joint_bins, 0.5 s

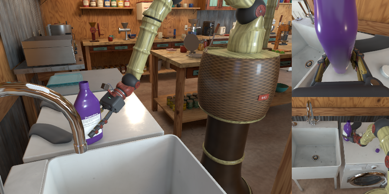R joints 92 53 39 66 139 42 16, 126 -806 54, 41 -76 -51, -88 -48 -1, 58. Torso joints 402. Camera 832 -795 463, -88 29 -38, 32 95 -1

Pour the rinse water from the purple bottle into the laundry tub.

121 96 135 154 129 128 127 97 128
